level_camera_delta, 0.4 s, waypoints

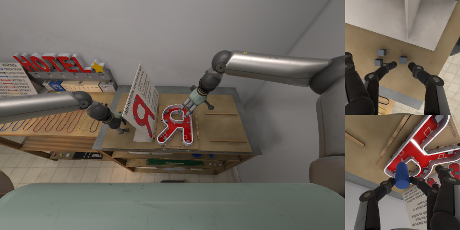R 113 534 434, -20 97 17, -72 -3 -69, 28, tips 0 -24 144, 23 77 145, 0 22 147, -23 78 145. L -302 649 362, 16 97 19, 19 16 -97, 25, tips 0 22 145, 23 -102 129, 0 -20 147, -23 -103 129. Base. Head 0 55. Camera 728, 0 82 57, 100 0 0

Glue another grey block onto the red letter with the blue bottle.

R500500502500500500485t500509497i500500500m500486495r500500500 L501503498500500500500t500500500i500500500m500500500r500500500 B500500500
